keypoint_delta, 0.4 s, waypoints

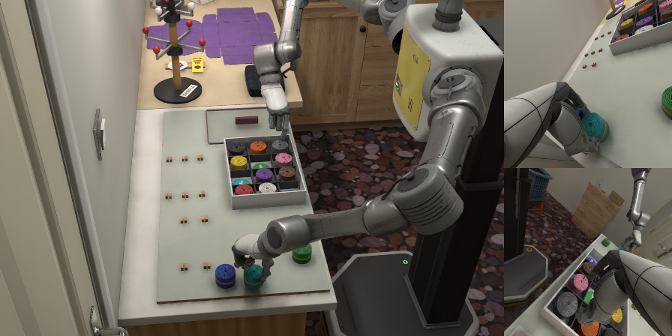R 92 1096 1578, 0 100 0, 24 0 -97, 39, tips 12 13 134, 16 89 136, 7 47 79, -11 43 71. L 8 1160 1048, 0 100 0, 78 0 -62, 30, tips 13 -17 134, 17 -79 135, 7 -47 74, -11 -43 66. Base. Camera 1217, 0 62 78, 100 0 0

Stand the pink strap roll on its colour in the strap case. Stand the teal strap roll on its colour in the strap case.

R492494527511499507490499494t500500500i500500500m500500500r500500499 L499437517487500508510500490t501482497i502518496m500500495r500498495 B500500500
